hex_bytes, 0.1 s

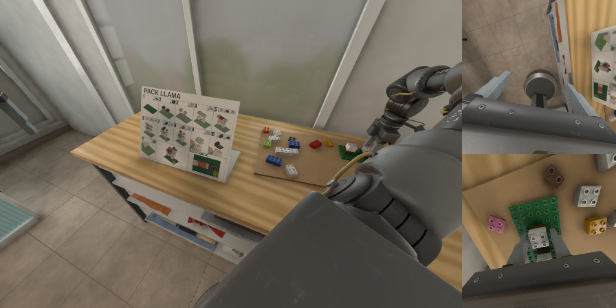R 591 439 497, 0 100 0, -31 0 -95, 44. L -484 187 243, 0 100 0, 78 0 63, 110. Base. Head -39 43. Camera 489, 0 68 73, 100 0 0

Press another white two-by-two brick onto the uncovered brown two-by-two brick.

8008007FB80080080099F800800800800800800000800800800800800
